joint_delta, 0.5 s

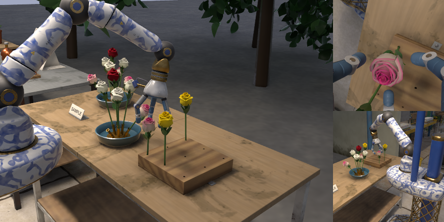R joints 3 40 -22 86 7 71 -15, 490 -166 135, -28 -2 -96, 94 -19 -27, 73, tips 0 -44 147, 39 22 147, -39 23 146. Torso joints 574. Base. Camera -237 -1074 611, 62 70 -35, 75 -66 2

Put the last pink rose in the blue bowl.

R501504502519502476498487t500507500i493496500m507496500 B500500500
